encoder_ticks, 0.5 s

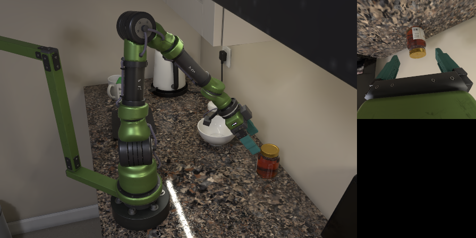R joints -35 11 -60 134 -61 24 89, 311 -226 130, 23 -57 -79, 93 37 0, 94. Camera -599 -469 763, 74 42 -52, 49 -87 -1
1651,2171,1371,3576,1352,2324,3062,94

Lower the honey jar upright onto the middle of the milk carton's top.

1838,2389,1457,3521,1472,2090,3105,94
